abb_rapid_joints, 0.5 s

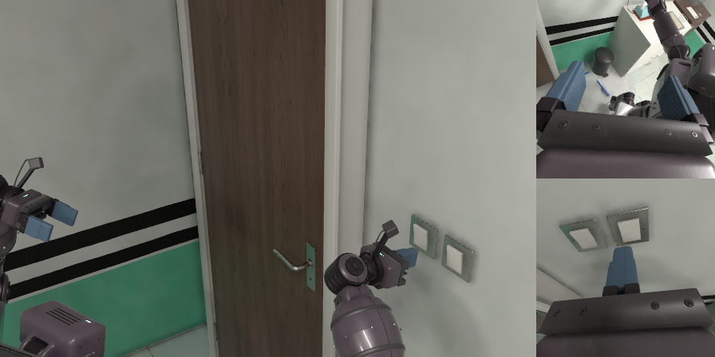R joints 61 77 -10 106 -162 81 57, 721 -496 1297, 82 -55 -14, -56 -83 -1, 0. L joints 78 56 17 123 -61 87 26, 437 191 1387, 13 -93 -35, -95 -22 23, 94. Torso joints 177. Camera -433 -720 2084, 80 38 -46, 42 -91 -3
T_ROB_R: MoveAbsJ [61.5,76.9,-10.5,105.8,-162.2,81.2,56.8], vmax, fine, tool0;
T_ROB_R: g_MoveTo 0.0;
T_ROB_L: MoveAbsJ [78.3,55.7,16.8,123.2,-61.2,87.4,25.9], vmax, fine, tool0;
T_ROB_L: g_MoveTo 94.0;
Set_torso [177.3];

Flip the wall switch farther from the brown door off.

T_ROB_R: MoveAbsJ [64.0,73.2,-13.4,93.0,-159.9,74.7,52.5], vmax, fine, tool0;
T_ROB_R: g_MoveTo 0.3;
